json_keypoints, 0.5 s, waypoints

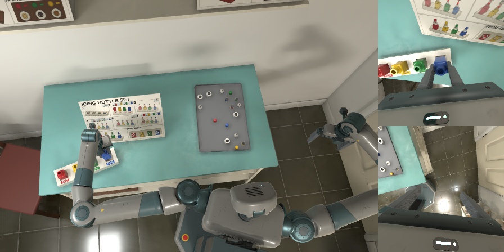R 480 -319 320, 0 0 -100, 0 -100 0, 128. L 197 731 116, -1 0 -100, 63 -78 0, 39. Base. Camera -121 212 1659, 36 8 -93, 27 -96 2
{"right": {"points": [480.7, -318.3, 440.1, 480.5, -244.5, 320.0, 480.5, -392.5, 320.2]}, "left": {"points": [198.0, 731.6, 235.9, 215.9, 708.3, 115.9, 178.7, 754.3, 116.0]}, "base": [0.0, 0.0, 0.000]}

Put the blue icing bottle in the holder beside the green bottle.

{"right": {"points": [480.5, -318.4, 440.2, 480.4, -244.4, 320.1, 480.4, -392.4, 320.2]}, "left": {"points": [197.1, 729.0, 223.4, 202.8, 720.8, 103.4, 190.1, 736.5, 103.4]}, "base": [-0.2, 0.1, 0.000]}
